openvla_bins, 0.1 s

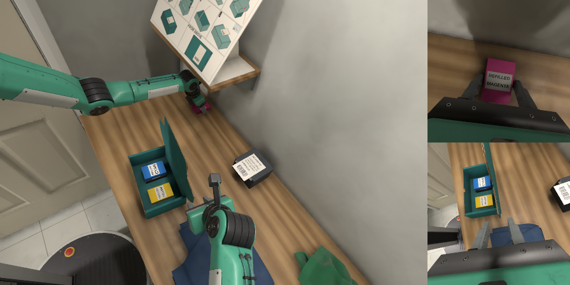R -43 173 613, -38 1 93, 89 -27 36, 38. L -67 -182 1094, 19 36 91, 56 73 -41, 65. Base. Camera 803, 13 -58 -81

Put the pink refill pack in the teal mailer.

128 128 128 128 128 128 87 128 128 128 128 128 128 142 128 128 128
